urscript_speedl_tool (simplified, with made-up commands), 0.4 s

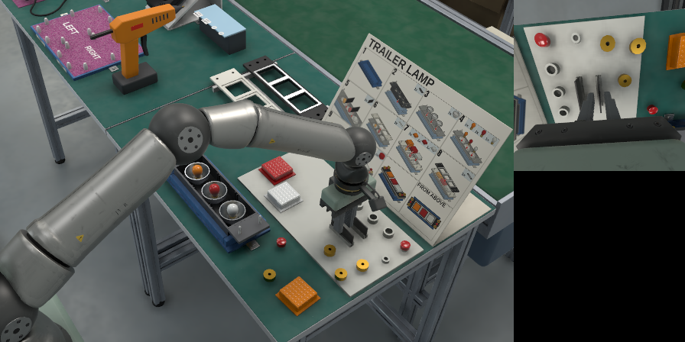R 194 1041 892, 0 100 0, -81 0 -58, 18. Base. Camera 1089, 1 70 71, 100 -1 0

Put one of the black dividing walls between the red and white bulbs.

speedl(in_tool([0.000, 0.000, 0.000, 0.00, 0.00, 0.02]), a=5)
rq_move(254)
set_base([0.000, 0.000, 0.000])
